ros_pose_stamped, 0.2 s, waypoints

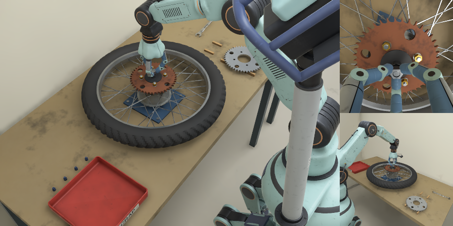R 551 54 162, 1 -1 -100, -100 7 -1, 13, tips 0 -15 146, 13 7 146, -12 7 146. Base. Camera -168 777 1083, 44 -49 -75, -76 -66 -1
pose: {position: {x: 0.5514, y: 0.0540, z: 0.1619}, orientation: {x: 0.680, y: -0.733, z: 0.005, w: 0.001}}
gripper: {position: 0.0131}
thumb: {thumb_x: 0.0000, thumb_y: -0.0147, thumb_z: 0.1461}
index: {index_x: 0.0134, index_y: 0.0070, index_z: 0.1457}
middle: {middle_x: -0.0120, middle_y: 0.0067, middle_z: 0.1463}
base: {forward: 0.0000, left: 0.0000, turn_left: 0.000}

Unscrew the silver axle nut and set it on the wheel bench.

pose: {position: {x: 0.5506, y: 0.0534, z: 0.1638}, orientation: {x: 0.679, y: -0.734, z: 0.005, w: 0.001}}
gripper: {position: 0.0003}
thumb: {thumb_x: 0.0000, thumb_y: -0.0158, thumb_z: 0.1461}
index: {index_x: 0.0145, index_y: 0.0071, index_z: 0.1458}
middle: {middle_x: -0.0130, middle_y: 0.0067, middle_z: 0.1463}
base: {forward: 0.0001, left: 0.0001, turn_left: 0.000}
